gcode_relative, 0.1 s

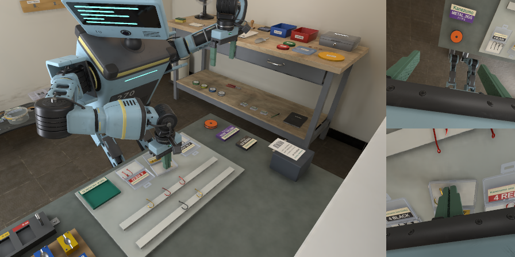R 501 -152 31, -1 1 -100, -3 -100 -1, 1. L 429 228 317, 0 0 -100, 0 -100 0, 110. Base. Camera 1045 -602 687, -56 60 -57, 72 69 2

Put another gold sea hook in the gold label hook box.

T1 G91 G1 X0.3 Y0.3 Z-0.9 A0.0 B0.0 C0.0 S0.2
